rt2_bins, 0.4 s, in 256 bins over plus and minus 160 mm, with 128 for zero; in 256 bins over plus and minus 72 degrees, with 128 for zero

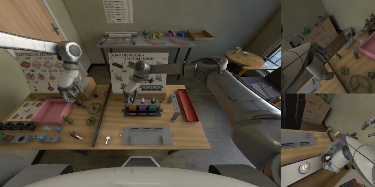R 520 63 151, 0 0 -100, -67 74 0, 28, tips 15 28 134, 26 72 135, 6 71 135, -11 47 60. L 466 369 273, 0 -1 -100, 97 -22 0, 50, tips 13 -17 134, 25 -84 136, 6 -84 135, -11 -43 71. Base. Head 0 50. Camera 134 2 685, 64 0 -77, 0 -100 0

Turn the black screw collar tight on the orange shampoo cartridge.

0 128 128 128 128 128 155 180 128 116 130 129 134 130 128 133 130 128 128 128 128 128 128 128 128 128 131 128 128 128 128 128 128 128 128 128 128 128 128 128 128 128 128 128
